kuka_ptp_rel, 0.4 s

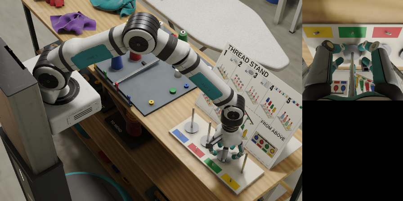R joints 47 51 86 0 43 -85, 473 -444 887, 0 0 -100, 79 62 0, 56, tips 0 -36 147, 34 -11 147, 21 29 147, -21 29 146, -34 -11 147. Torso joints 751. Base. Camera -341 -1071 2259, 41 54 -74, 80 -60 0

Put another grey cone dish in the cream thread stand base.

PTP_REL {A1 -0.06, A2 -2.25, A3 0.85, A4 0.01, A5 1.39, A6 0.06}
GRIP(63.1)
SET_thumb({thumb_x 0.0, thumb_y -3.2, thumb_z 0.3})
SET_index({index_x 2.8, index_y -1.6, index_z -0.4})
SET_middle({middle_x 1.3, middle_y 2.5, middle_z 0.0})
SET_ring({ring_x -1.5, ring_y 2.0, ring_z 0.4})
SET_little({little_x -4.2, little_y -0.9, little_z -0.2})
